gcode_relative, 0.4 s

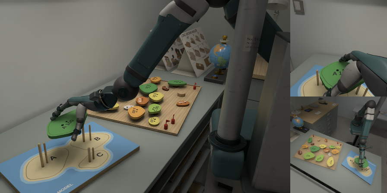R -3 647 130, -44 43 -79, 53 83 16, 96, tips 16 -12 122, 21 106 123, 4 115 122. Base. Camera -614 270 541, 90 18 -40, 21 -98 3

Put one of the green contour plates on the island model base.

G91 G1 X-9.1 Y6.1 Z0.1 A0.5 B1.0 C0.5 S92.7
M100 (base) 0.0 0.0 -0.1
